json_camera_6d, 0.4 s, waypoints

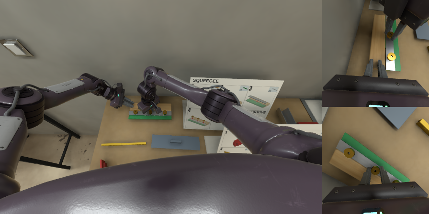R -61 28 793, 0 50 87, -76 57 -33, 25. L -175 -16 818, 65 38 66, -1 87 -49, 13. Base. Head -8 60. Camera 1584, 0 -50 -87
{"right": {"position": [-0.061, 0.028, 0.793], "rotation": [0.655, 0.653, -0.380, -0.755, 0.569, -0.326], "gripper": 0.025}, "left": {"position": [-0.175, -0.016, 0.818], "rotation": [0.761, -0.312, -0.569, -0.014, 0.869, -0.495], "gripper": 0.013}, "base": [0.000, 0.000, 0.000], "head": [-0.142, 1.048]}

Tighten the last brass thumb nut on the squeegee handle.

{"right": {"position": [-0.062, 0.027, 0.794], "rotation": [0.959, 0.250, -0.138, -0.285, 0.833, -0.475], "gripper": 0.040}, "left": {"position": [-0.175, -0.011, 0.824], "rotation": [0.768, -0.311, -0.560, -0.012, 0.867, -0.498], "gripper": 0.013}, "base": [0.000, 0.000, 0.000], "head": [-0.144, 1.047]}
